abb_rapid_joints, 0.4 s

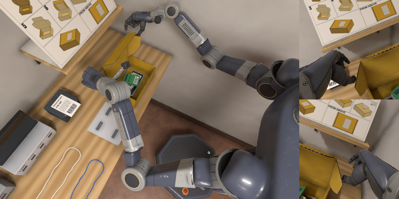R joints 14 68 -24 49 49 -61 -4, 754 -132 219, 20 40 -90, 94 19 29, 29, tips 15 16 124, 15 77 125, 6 44 74, -10 40 66, -21 39 60. L joints 33 61 -50 83 30 -66 46, 684 179 216, 35 -28 -89, -93 -23 -29, 29, tips 15 -16 125, 15 -78 126, 6 -44 74, -10 -40 66, -22 -39 60. Torso joints 540. Base. Camera 295 410 889, 19 -40 -90, -78 -62 11
T_ROB_R: MoveAbsJ [14.0,68.1,-23.5,49.3,48.5,-61.2,-3.6], vmax, fine, tool0;
T_ROB_R: g_MoveTo 29.4;
T_ROB_R: Set_thumb [15.0,16.2,124.2];
T_ROB_R: Set_index [15.1,77.4,124.8];
T_ROB_R: Set_middle [6.3,43.7,74.1];
T_ROB_R: Set_ring [-10.0,40.1,66.3];
T_ROB_R: Set_little [-21.4,38.9,59.6];
T_ROB_L: MoveAbsJ [32.8,61.2,-50.3,83.5,29.9,-66.4,45.6], vmax, fine, tool0;
T_ROB_L: g_MoveTo 29.5;
T_ROB_L: Set_thumb [14.9,-16.4,124.5];
T_ROB_L: Set_index [15.0,-78.0,125.7];
T_ROB_L: Set_middle [6.0,-43.8,74.5];
T_ROB_L: Set_ring [-10.2,-40.4,66.1];
T_ROB_L: Set_little [-21.6,-39.2,59.7];
Set_torso [539.6];
Set_base [0.0,0.0,0.0];

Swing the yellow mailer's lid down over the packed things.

T_ROB_R: MoveAbsJ [14.5,62.5,-22.7,57.6,52.5,-60.4,-9.9], vmax, fine, tool0;
T_ROB_R: g_MoveTo 29.1;
T_ROB_R: Set_thumb [15.1,16.1,124.2];
T_ROB_R: Set_index [15.0,77.0,124.8];
T_ROB_R: Set_middle [6.3,43.7,74.2];
T_ROB_R: Set_little [-21.2,38.9,59.7];
T_ROB_L: MoveAbsJ [33.2,57.9,-52.2,88.3,27.8,-61.4,42.6], vmax, fine, tool0;
T_ROB_L: g_MoveTo 29.7;
T_ROB_L: Set_thumb [15.0,-16.1,124.5];
T_ROB_L: Set_index [14.9,-78.0,125.7];
T_ROB_L: Set_middle [6.0,-43.4,74.4];
T_ROB_L: Set_ring [-10.4,-40.5,66.0];
T_ROB_L: Set_little [-20.7,-39.4,59.1];
Set_base [0.1,0.0,0.0];
